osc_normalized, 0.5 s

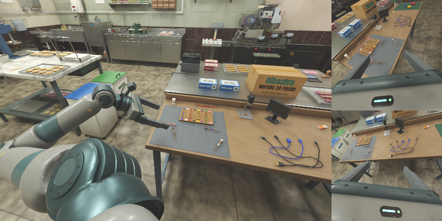R 652 -76 263, 37 69 -62, 66 -66 -34, 128. L 355 531 238, 81 -15 -57, -23 -97 -7, 128. Camera 99 76 641, 43 69 -58, 85 -53 0

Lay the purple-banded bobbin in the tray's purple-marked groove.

[0.002, 0.000, 0.043, 0.000, 0.000, 0.000, -1.00, -0.002, 0.003, 0.044, 0.000, 0.000, 0.000, -1.00]
